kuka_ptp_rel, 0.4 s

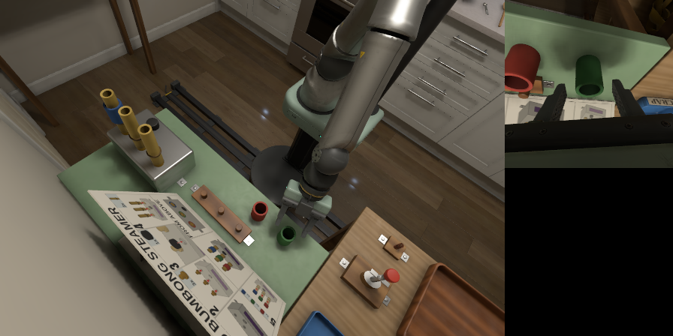R joints -36 23 -9 125 -22 4 32, 499 230 68, 46 16 -88, -32 95 0, 63. Torso joints 510. Camera 759 230 713, -42 -26 -87, -68 73 11

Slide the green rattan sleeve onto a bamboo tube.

PTP_REL {A1 -0.50, A2 5.66, A3 -1.14, A4 -2.49, A5 0.33, A6 -3.28, A7 0.24}
